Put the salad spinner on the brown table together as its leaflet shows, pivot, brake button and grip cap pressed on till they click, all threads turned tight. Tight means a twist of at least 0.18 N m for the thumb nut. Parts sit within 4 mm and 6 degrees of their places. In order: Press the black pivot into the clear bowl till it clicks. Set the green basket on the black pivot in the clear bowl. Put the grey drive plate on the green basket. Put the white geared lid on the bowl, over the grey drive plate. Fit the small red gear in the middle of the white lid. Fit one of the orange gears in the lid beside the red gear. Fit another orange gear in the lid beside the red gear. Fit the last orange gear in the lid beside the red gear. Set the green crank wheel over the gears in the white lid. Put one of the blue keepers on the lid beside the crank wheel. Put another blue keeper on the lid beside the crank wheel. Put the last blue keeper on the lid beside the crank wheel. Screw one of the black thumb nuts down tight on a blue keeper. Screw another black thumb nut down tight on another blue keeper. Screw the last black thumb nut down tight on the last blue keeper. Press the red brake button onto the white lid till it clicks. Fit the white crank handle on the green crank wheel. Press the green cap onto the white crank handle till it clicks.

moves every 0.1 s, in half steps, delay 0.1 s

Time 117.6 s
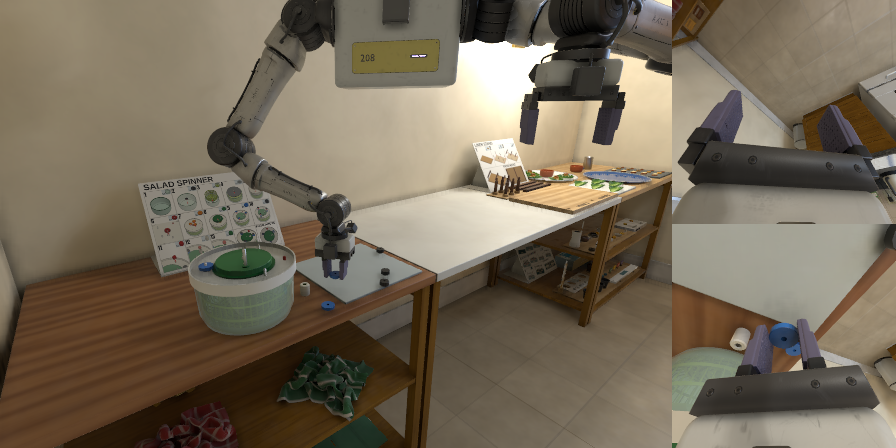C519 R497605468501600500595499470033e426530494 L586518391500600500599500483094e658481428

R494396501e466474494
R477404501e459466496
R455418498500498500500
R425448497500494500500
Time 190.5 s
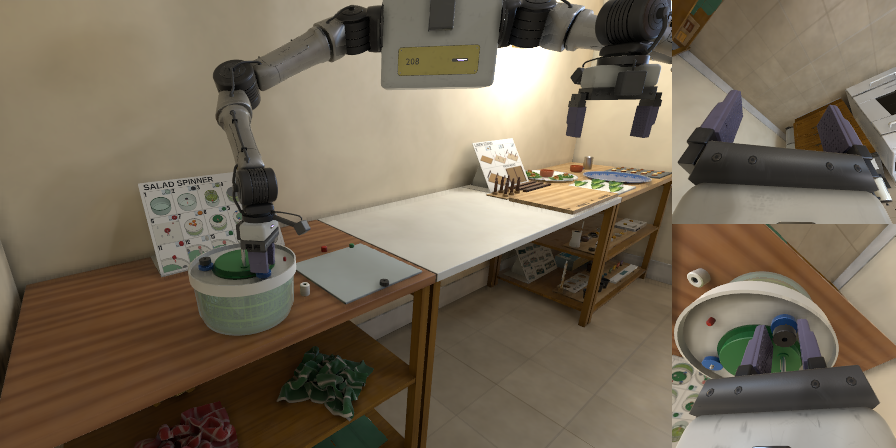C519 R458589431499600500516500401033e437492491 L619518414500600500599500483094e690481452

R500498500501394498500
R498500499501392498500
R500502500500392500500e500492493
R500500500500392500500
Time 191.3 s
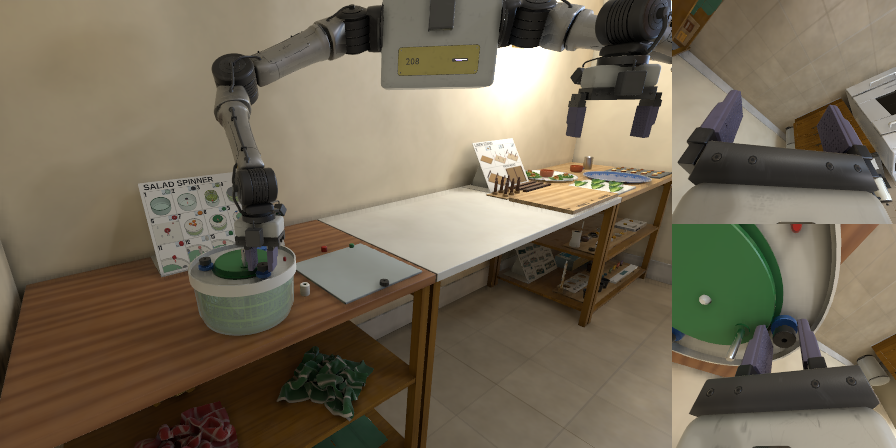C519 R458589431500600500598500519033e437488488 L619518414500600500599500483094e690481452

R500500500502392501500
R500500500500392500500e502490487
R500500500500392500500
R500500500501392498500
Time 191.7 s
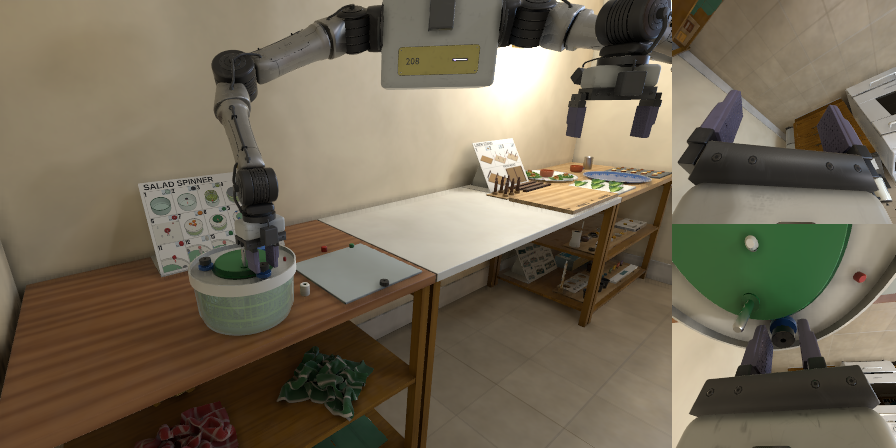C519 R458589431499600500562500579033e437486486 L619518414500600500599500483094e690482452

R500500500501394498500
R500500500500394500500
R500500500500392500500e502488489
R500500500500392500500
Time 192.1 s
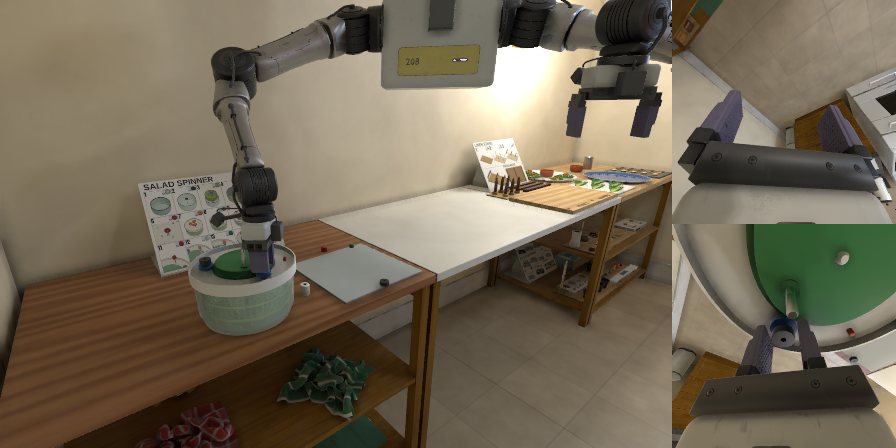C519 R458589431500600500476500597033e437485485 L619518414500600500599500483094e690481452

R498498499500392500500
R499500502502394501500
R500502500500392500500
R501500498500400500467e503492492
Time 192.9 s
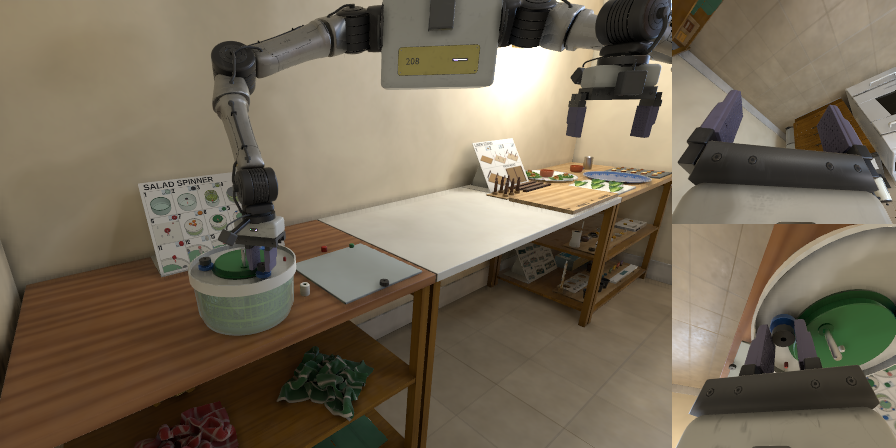C519 R458589431500600500403500524026e438484484 L619518414500600500599500483094e690481452

hold
R500500500500508500500
R500500500500546500500
R500500500500584500500
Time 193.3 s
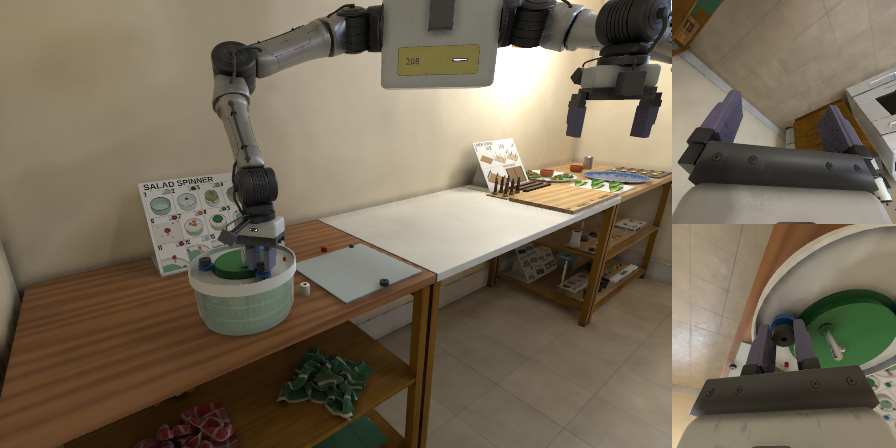C519 R458589431500600500407500538025e438484484 L619518414500600500599500483094e690481452

R500500500500604500500e500504500
R500500500500606500500
R500500500500606500500
R500500500500608500500
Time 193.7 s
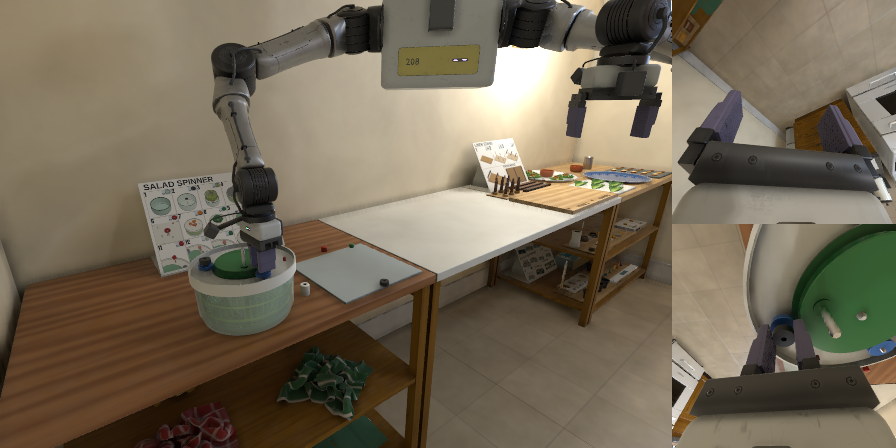C519 R458589431500600500452500588025e438485485 L619518414500600500599500483094e690482452

R500500500500608500500e499504504
R500500500499608502500
R500500500499608502500
R500500500500608500500e498506506
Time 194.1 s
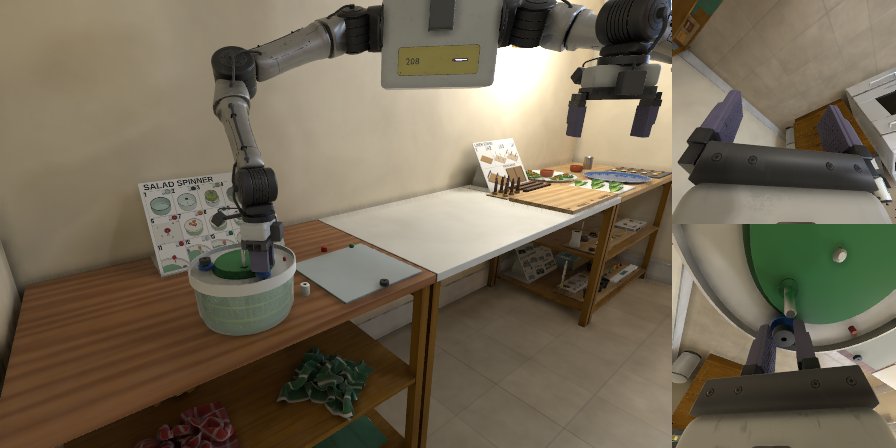C519 R458589431500600500539500592025e437487487 L619518414500600500599500483094e690481452

R499500502500608500500
R500500500499608502500
R500500500499606502500e499504504
R500500500499606502500
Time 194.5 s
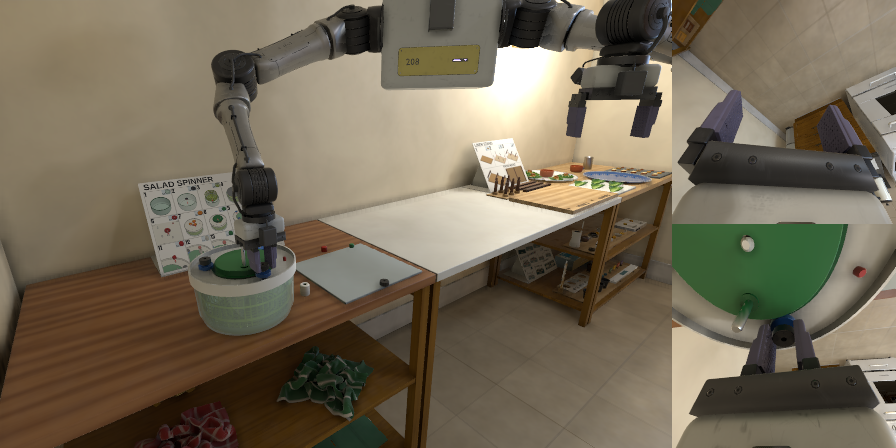C519 R458589431500600501590500544025e437488488 L619518414500600500599500483094e690481452

R500500500499608502500
R500500500499608502500e499504504
R500500500499606502500
R500500500499606502500
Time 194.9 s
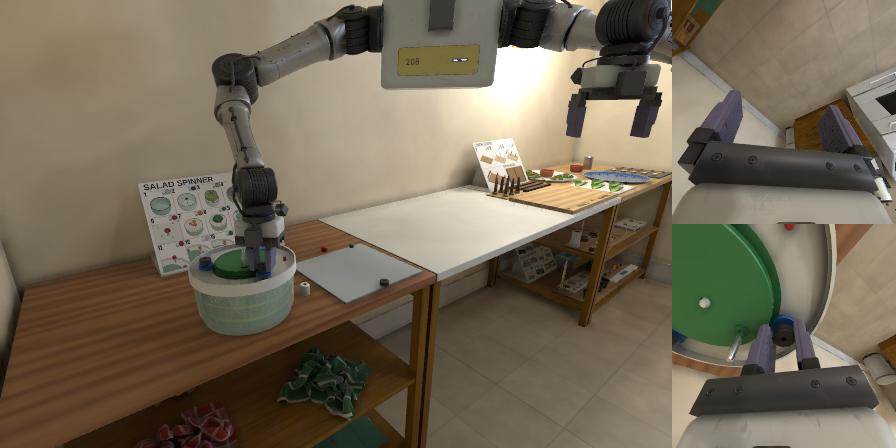C519 R458589431500600500594500466025e437489489 L619518414500600500599500483094e690481452

R500500500499608502500
R500500500500608500500e501506503
R500500500500608500500
R500500500500608500500
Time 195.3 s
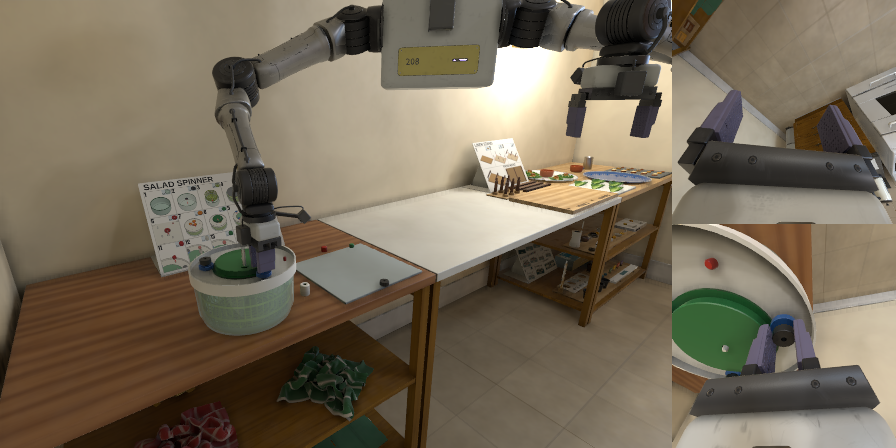C519 R458589431500600500531500405025e437491491 L619518414500600500599500483094e690481452

R500500500500608500500
R500500500499608502500e501508506
R500500500499606502500
R500500500500600500500
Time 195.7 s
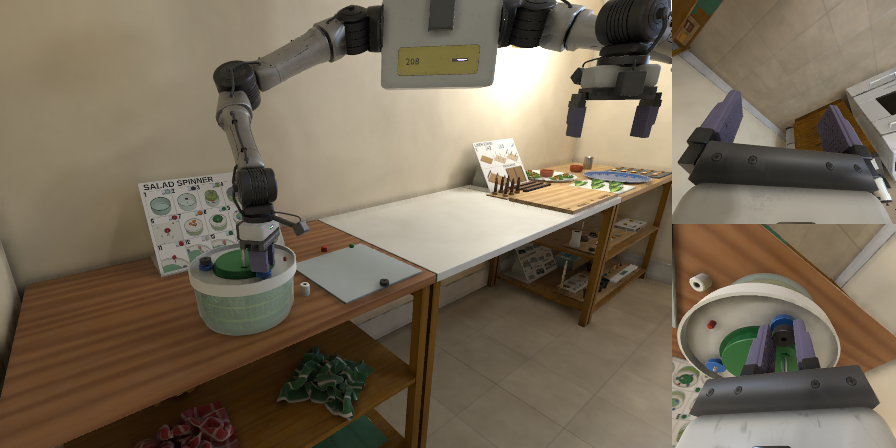C519 R458589431500600500462500407025e437493492 L619518414500600500599500483094e690481452

R500500500500562500500
R500500500500522500500
R500500500500504500500
hold
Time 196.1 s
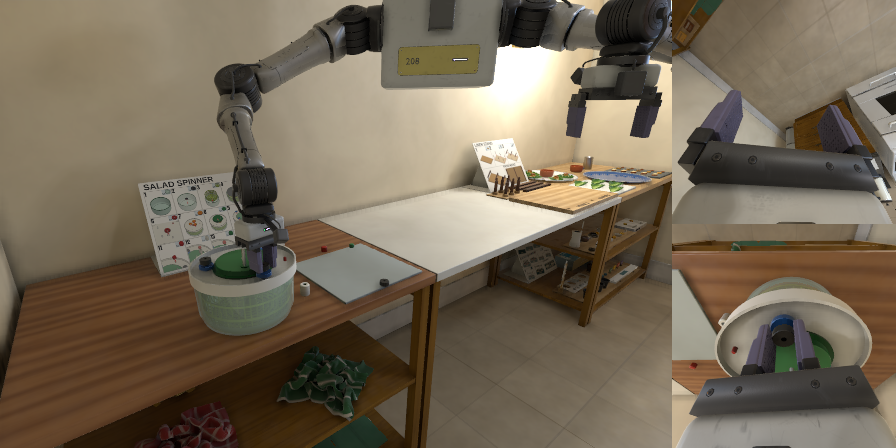C519 R458589431500600500430500428025e437494493 L619518414500600500599500483094e690481452

hold
R500500500500500500510
R500500500500500500508
hold
hold
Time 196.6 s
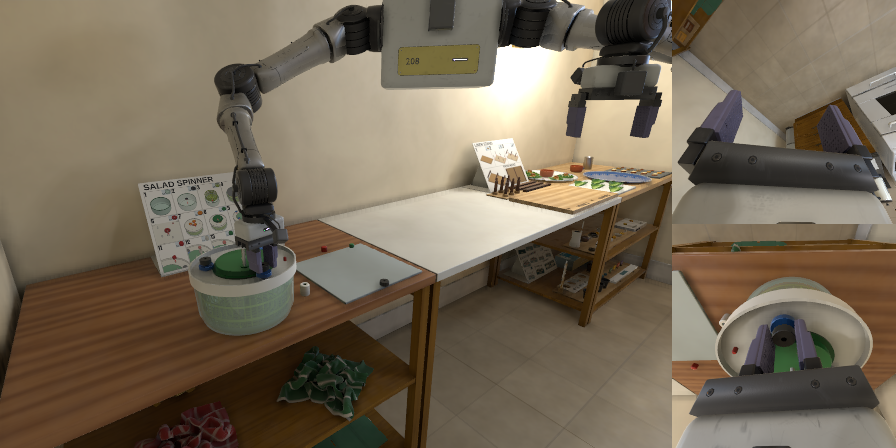C519 R458589431500600500430500428033e437494493 L619518414500600500599500483094e690481452

R500500500500492500500
R500500500500454500500e498490492
R500500500500414500500
R500500500500394500500
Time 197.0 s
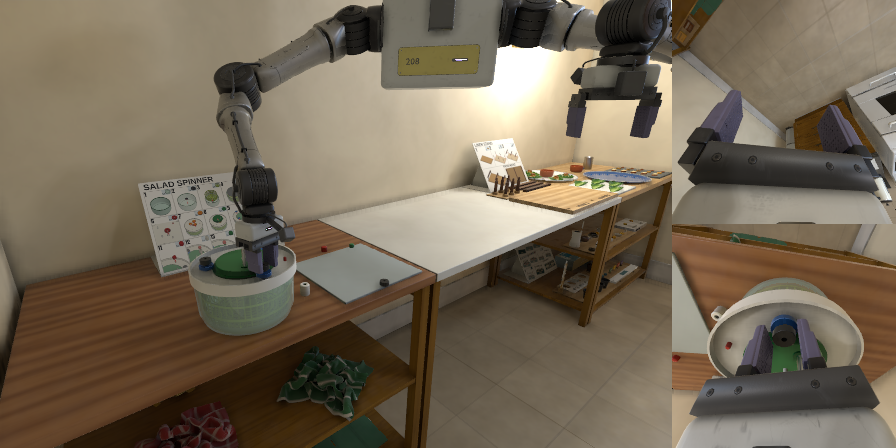C519 R458589431500600500467500406033e437493492 L619518414500600500599500483094e690482452

R500500500500390500500
R500500500500390500500e501488488
R500500500501390498500
R501500498500390500500
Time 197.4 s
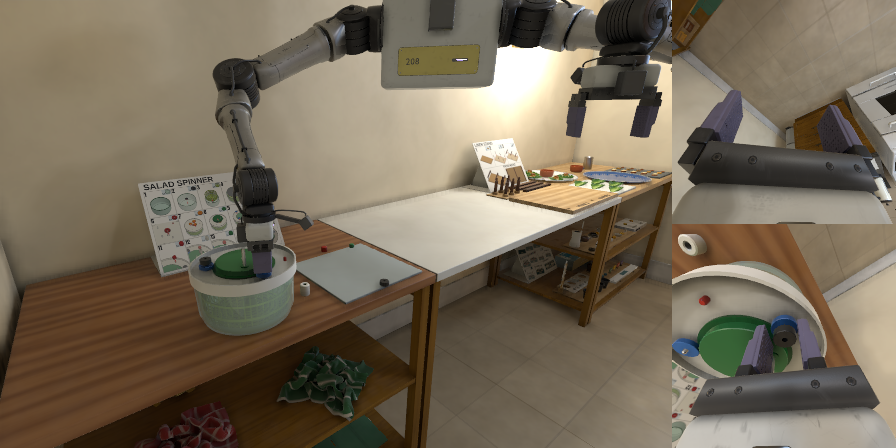C519 R458589431500600500538500407033e437491491 L619518414500600500599500483094e690481452

R500502500502390501500
R500500500502390501500e502488487
R500498500501390498500
R500498500501390498500
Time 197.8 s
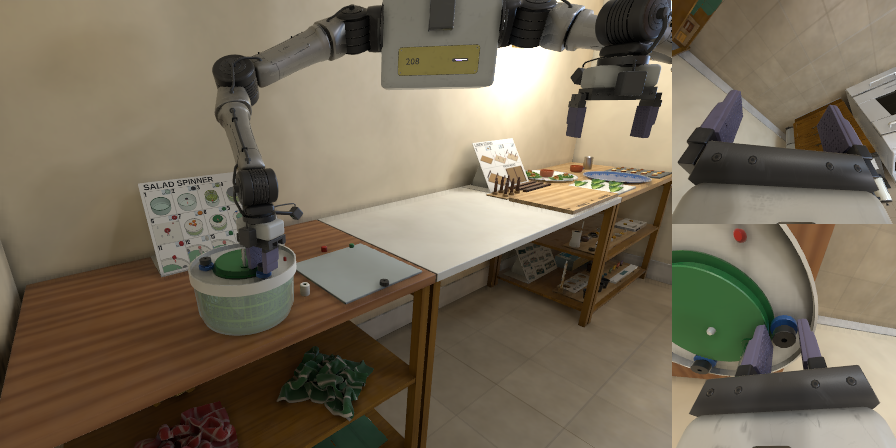C519 R458589431500600500597500475033e437489489 L619518414500600500599500483094e690481452

R500500500500390500500
R501500498500390500500e501492491
R500500500500392500500
R500500500500390500500
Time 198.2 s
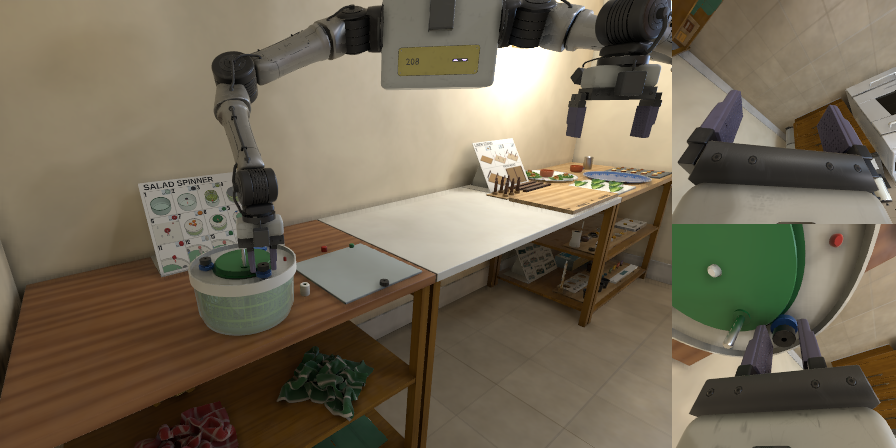C519 R458589431500600500585500553033e437488488 L619518414500600500599500483094e690482452

R499500502500390500500e501488491
R500500500500390500500
R500500500502390501500
R500502500502392501500
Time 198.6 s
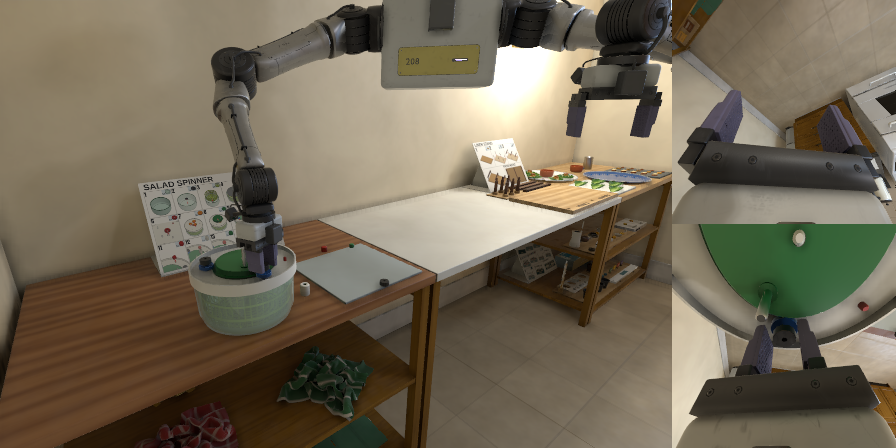C519 R458589431500600500528500596033e437486486 L619518414500600500599500483094e690481452

R500500500500392500500
R500500500501390498500e502488489
R499500502501390498500
R499498497500390500500
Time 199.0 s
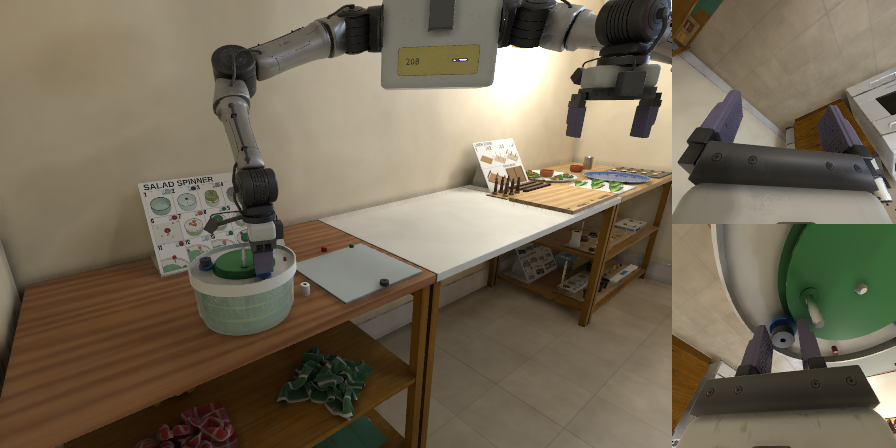C519 R458589431500600500449500586033e438485484 L619518414500600500599500483094e690481452

R499500502500390500500
R502500501500390500500
R500500500500390500500e503492492
R500500500500390500500
